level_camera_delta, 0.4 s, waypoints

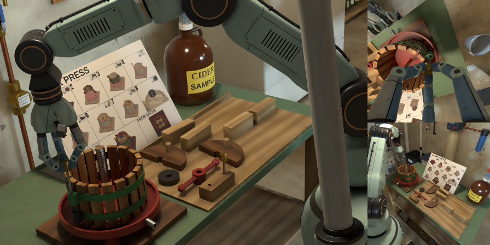R -306 635 1078, 5 100 -2, -99 5 13, 11, tips 0 -14 147, 12 7 146, -12 7 147. Base. Camera 865, -4 46 89, 100 8 0

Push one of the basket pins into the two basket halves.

R500511500500500500489t500507497i492495496m508494496 B500500500
